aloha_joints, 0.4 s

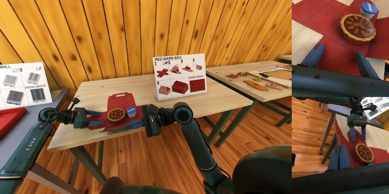R joints 11 13 -11 134 63 -84 115, 377 -31 935, 30 86 -42, 82 -1 57, 2. L joints 34 26 -21 84 -99 74 -55, 556 122 837, 25 -80 -55, -95 -30 0, 75. Torso joints 319. Base. Camera 112 -24 1263, 78 -22 -59, -27 -96 0
[0.597, 0.457, -0.364, 1.464, -1.734, 1.300, -0.960, 0.69, 0.198, 0.228, -0.192, 2.337, 1.093, -1.472, 2.008, 0.01, 0.319, 0.000, 0.000, 0.000]

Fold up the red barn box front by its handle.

[0.595, 0.456, -0.374, 1.453, -1.748, 1.299, -0.966, 0.69, 0.460, 0.182, -0.186, 2.115, 1.222, -1.651, 2.290, 0.00, 0.319, 0.000, 0.000, 0.000]
